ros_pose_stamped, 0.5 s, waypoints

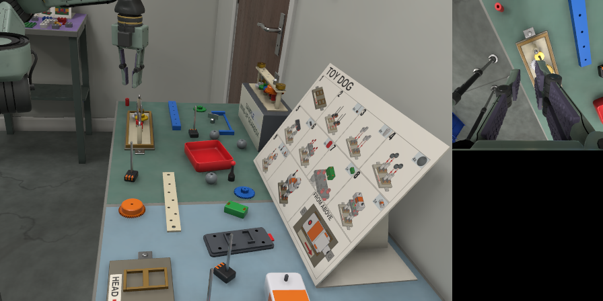R 539 138 124, 1 -1 -100, 81 -59 1, 21. Base. Camera 276 -950 497, 42 78 -46, 90 -43 10
pose: {position: {x: 0.5395, y: 0.1380, z: 0.1242}, orientation: {x: 0.890, y: 0.455, z: 0.001, w: 0.005}}
gripper: {position: 0.0210}
base: {forward: 0.0000, left: 0.0000, turn_left: 0.000}

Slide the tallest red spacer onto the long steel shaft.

pose: {position: {x: 0.5533, y: 0.2475, z: 0.0629}, orientation: {x: 0.903, y: 0.429, z: 0.002, w: 0.002}}
base: {forward: 0.0001, left: -0.0003, turn_left: 0.000}
